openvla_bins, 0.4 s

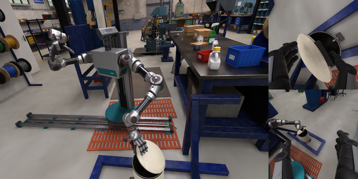R -529 -254 974, 48 80 -36, -86 34 -39, 126, tips 0 -75 145, 23 74 147, 0 74 147, -23 74 147. L 32 425 929, 31 95 1, -61 19 77, 90, tips 0 55 145, 23 -52 147, 0 -52 147, -23 -52 147. Base. Camera 1327, -8 -87 -49

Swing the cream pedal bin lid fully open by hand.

128 128 128 128 128 128 255 128 128 128 128 128 128 128 128 128 128 128 128 179 80 106 124 73 140 179 128 128 128 128 128 128 128 128 128 128 128 128 128 128 128
